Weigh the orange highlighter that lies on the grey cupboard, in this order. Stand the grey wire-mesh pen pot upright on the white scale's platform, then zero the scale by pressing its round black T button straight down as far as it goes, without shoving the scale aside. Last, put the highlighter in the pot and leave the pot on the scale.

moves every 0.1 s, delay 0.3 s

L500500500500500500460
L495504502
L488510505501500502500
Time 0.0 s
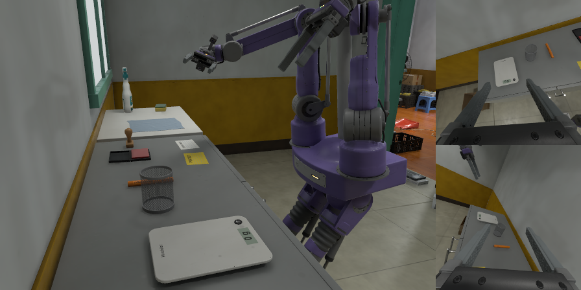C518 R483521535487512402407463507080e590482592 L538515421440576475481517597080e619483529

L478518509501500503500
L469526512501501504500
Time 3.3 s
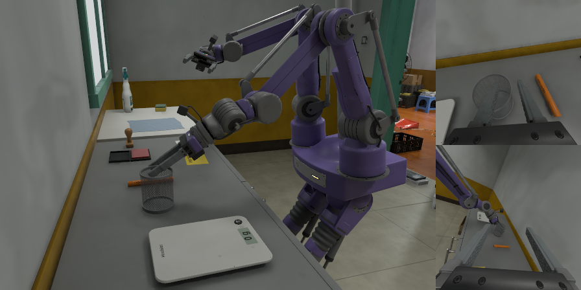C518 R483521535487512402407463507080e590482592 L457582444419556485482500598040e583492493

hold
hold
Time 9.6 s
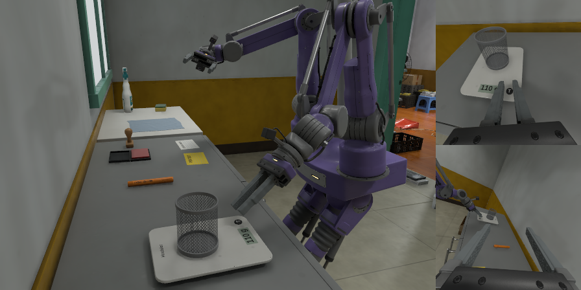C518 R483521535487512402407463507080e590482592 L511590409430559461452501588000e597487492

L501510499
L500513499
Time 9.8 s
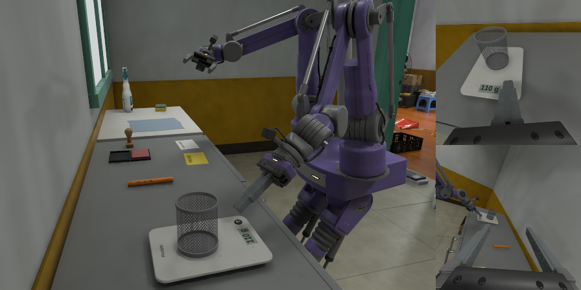C518 R483521535487512402407463507080e590482592 L511590409430559461452501588000e597487492

L500513499
L500511500
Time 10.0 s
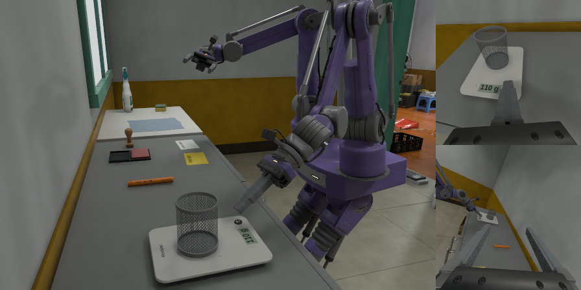C518 R483521535487512402407463507080e590482592 L512592408429559461452501588000e596488491

L500509500
L500506500
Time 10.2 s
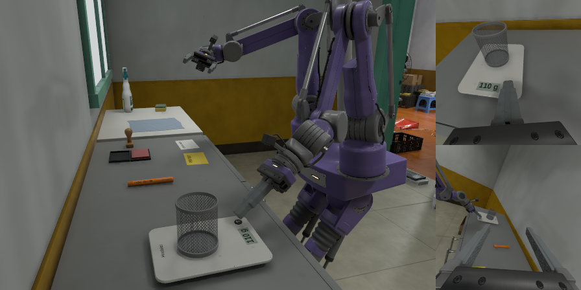C518 R483521535487512402407463507080e590482592 L512595408429559461452501588000e594489489

L500505500501500500500
hold
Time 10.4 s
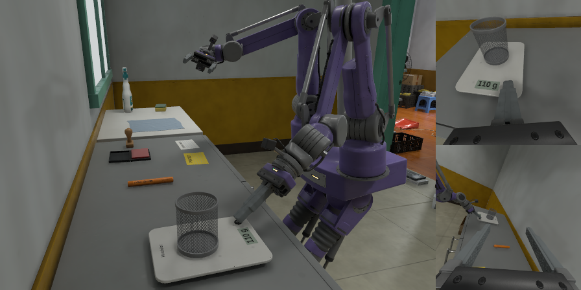C518 R483521535487512402407463507080e590482592 L512596408429559461452501588000e593489487

hold
hold
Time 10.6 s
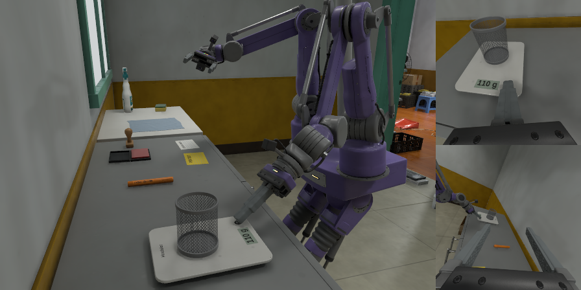C518 R483521535487512402407463507080e590482592 L512596408429558461452500587000e593489487

L500496500
L499488500
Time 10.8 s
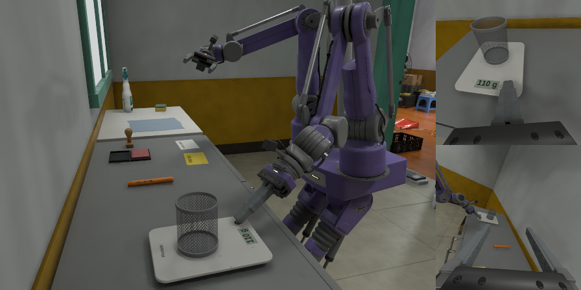C518 R483521535487512402407463507080e590482592 L512596408429558461451500587000e593489487

L499483499
L500483500
L501489500
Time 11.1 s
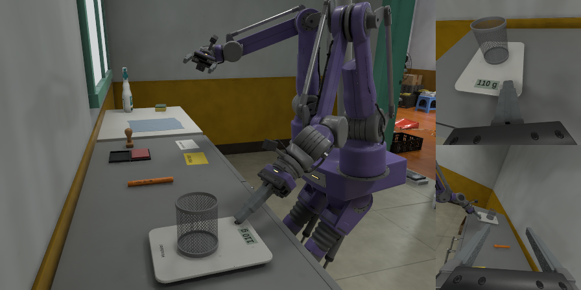C518 R483521535487512402407463507080e590482592 L512595408429559461452500588000e595488489

hold
hold
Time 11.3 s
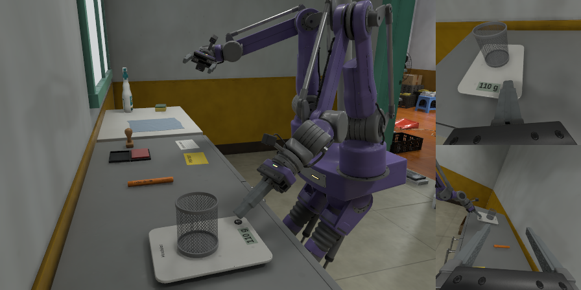C518 R483521535488512402407463507080e590482592 L511591408429559461452500588000e597487492

hold
L494498509499501500540
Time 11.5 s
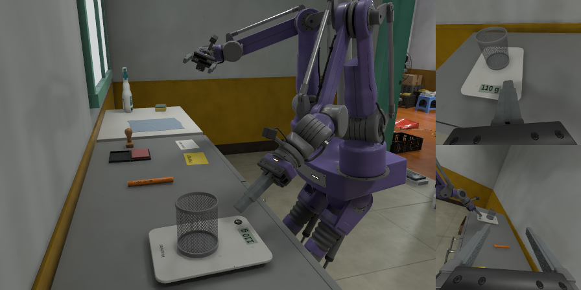C518 R483521535487512402407463507080e590482592 L512589408429559461452500588000e597487492

L488495519499502501540
L480492530500504502540
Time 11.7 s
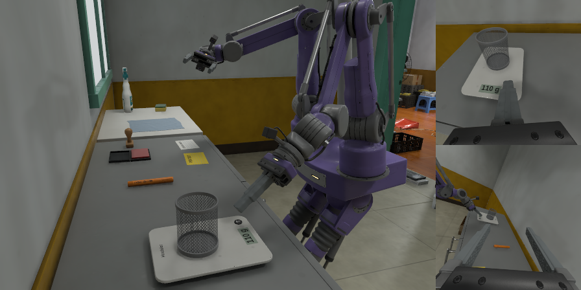C518 R483521535487512402407463507080e590482592 L512590408429559461452500588000e597487492

L474490538500506502537
L470490545499507502500
